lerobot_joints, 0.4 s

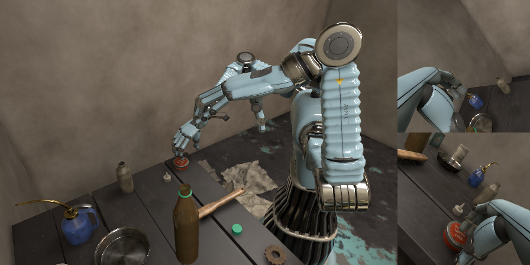R joints 108 54 -94 108 -106 28 -147, 562 85 50, 0 -1 -100, 52 86 -1, 79, tips 16 42 127, 25 137 127, 7 137 127, -11 138 123, -27 140 106. L joints 10 106 77 87 97 -115 14, 363 432 438, 0 0 -100, -100 0 0, 108, tips 16 -23 126, 25 -155 127, 7 -155 127, -11 -156 122, -28 -156 103. Torso joints 237. Camera 322 907 730, 20 -80 -56, -97 -24 1
{"right_j1.pos": 108.4, "right_j2.pos": 54.0, "right_j3.pos": -93.9, "right_j4.pos": 108.0, "right_j5.pos": -106.5, "right_j6.pos": 27.6, "right_j7.pos": -147.2, "right_grip.pos": 73, "right_thumb_x.pos": 16.5, "right_thumb_y.pos": 41.7, "right_thumb_z.pos": 127.5, "right_index_x.pos": 24.6, "right_index_y.pos": 137.0, "right_index_z.pos": 126.8, "right_middle_x.pos": 6.5, "right_middle_y.pos": 137.0, "right_middle_z.pos": 127.3, "right_ring_x.pos": -11.4, "right_ring_y.pos": 137.6, "right_ring_z.pos": 122.6, "right_little_x.pos": -27.5, "right_little_y.pos": 140.4, "right_little_z.pos": 106.1, "left_j1.pos": 9.8, "left_j2.pos": 106.2, "left_j3.pos": 77.4, "left_j4.pos": 86.8, "left_j5.pos": 96.9, "left_j6.pos": -114.9, "left_j7.pos": 14.4, "left_grip.pos": 100, "left_thumb_x.pos": 16.1, "left_thumb_y.pos": -22.8, "left_thumb_z.pos": 126.3, "left_index_x.pos": 24.9, "left_index_y.pos": -155.2, "left_index_z.pos": 127.3, "left_middle_x.pos": 6.5, "left_middle_y.pos": -155.1, "left_middle_z.pos": 127.3, "left_ring_x.pos": -11.4, "left_ring_y.pos": -155.8, "left_ring_z.pos": 122.5, "left_little_x.pos": -27.9, "left_little_y.pos": -155.7, "left_little_z.pos": 103.1, "t1.pos": 237.3}

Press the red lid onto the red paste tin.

{"right_j1.pos": 107.0, "right_j2.pos": 52.4, "right_j3.pos": -93.7, "right_j4.pos": 107.2, "right_j5.pos": -109.3, "right_j6.pos": 27.4, "right_j7.pos": -145.4, "right_grip.pos": 73, "right_thumb_x.pos": 16.3, "right_thumb_y.pos": 41.2, "right_thumb_z.pos": 127.3, "right_index_x.pos": 24.5, "right_index_y.pos": 137.1, "right_index_z.pos": 126.8, "right_middle_x.pos": 6.5, "right_middle_y.pos": 136.8, "right_middle_z.pos": 127.3, "right_ring_x.pos": -11.4, "right_ring_y.pos": 137.8, "right_ring_z.pos": 122.6, "right_little_x.pos": -27.4, "right_little_y.pos": 140.4, "right_little_z.pos": 106.2, "left_j1.pos": 9.8, "left_j2.pos": 106.2, "left_j3.pos": 77.3, "left_j4.pos": 86.8, "left_j5.pos": 96.9, "left_j6.pos": -114.9, "left_j7.pos": 14.4, "left_grip.pos": 100, "left_thumb_x.pos": 16.1, "left_thumb_y.pos": -22.8, "left_thumb_z.pos": 126.3, "left_index_x.pos": 24.9, "left_index_y.pos": -155.2, "left_index_z.pos": 127.3, "left_middle_x.pos": 6.5, "left_middle_y.pos": -155.1, "left_middle_z.pos": 127.3, "left_ring_x.pos": -11.4, "left_ring_y.pos": -155.8, "left_ring_z.pos": 122.5, "left_little_x.pos": -27.9, "left_little_y.pos": -155.7, "left_little_z.pos": 103.1, "t1.pos": 237.3}
